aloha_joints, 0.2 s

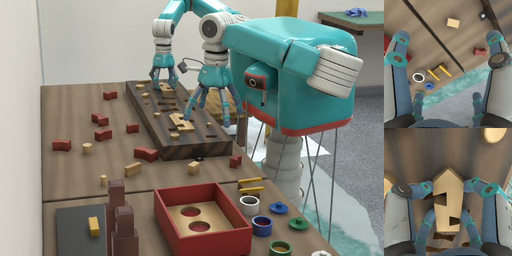R joints 103 102 -104 138 -83 72 105, 311 -376 61, -2 1 -100, -61 79 2, 54, tips 0 -33 122, 34 0 122, 0 34 122, -34 0 122. L joints 84 76 -54 114 -74 101 -31, 417 282 183, 0 0 -100, 0 -100 0, 126, tips 0 73 123, 73 0 123, 0 -73 123, -73 0 123. Torso joints 316. Base. Camera 938 1355 599, -37 -86 -36, -92 39 3
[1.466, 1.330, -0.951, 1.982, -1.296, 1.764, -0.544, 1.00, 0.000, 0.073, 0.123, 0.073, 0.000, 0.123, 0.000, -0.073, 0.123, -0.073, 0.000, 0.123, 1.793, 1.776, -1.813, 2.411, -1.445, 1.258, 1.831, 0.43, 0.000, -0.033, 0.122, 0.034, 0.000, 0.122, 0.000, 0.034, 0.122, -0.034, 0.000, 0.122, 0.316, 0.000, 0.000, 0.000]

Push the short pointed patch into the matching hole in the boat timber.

[1.467, 1.326, -0.952, 1.978, -1.297, 1.765, -0.544, 1.00, 0.000, 0.073, 0.123, 0.073, 0.000, 0.123, 0.000, -0.073, 0.123, -0.073, 0.000, 0.123, 1.765, 1.762, -1.826, 2.418, -1.491, 1.234, 1.852, 0.31, 0.000, -0.002, 0.106, -0.011, 0.002, 0.093, 0.001, -0.011, 0.094, 0.011, 0.002, 0.095, 0.316, 0.000, 0.000, 0.000]
